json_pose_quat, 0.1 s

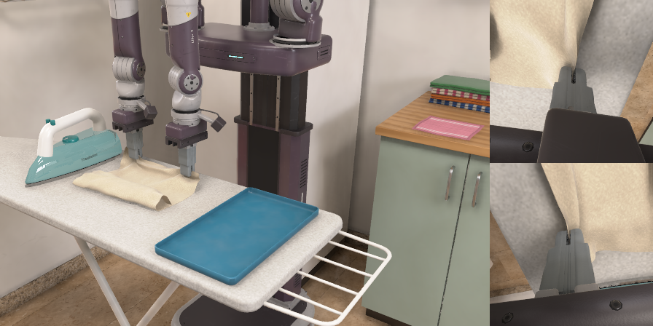R 355 -105 926, 0 0 -100, 100 -4 0, 2. L 353 72 924, 1 -1 -100, -100 4 -1, 2. Base. Camera 1226 852 1425, -76 -53 -38, -58 82 1
{"right": {"position": [0.355, -0.105, 0.926], "rotation": [0.001, 0.721, 0.693, 0.001], "gripper": 0.002}, "left": {"position": [0.353, 0.072, 0.924], "rotation": [0.001, -0.694, 0.720, -0.007], "gripper": 0.002}, "base": [0.000, 0.000, 0.000]}

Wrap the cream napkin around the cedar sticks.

{"right": {"position": [0.376, -0.106, 0.959], "rotation": [0.001, 0.721, 0.693, -0.002], "gripper": 0.000}, "left": {"position": [0.375, 0.072, 0.959], "rotation": [0.000, -0.694, 0.720, -0.003], "gripper": 0.000}}
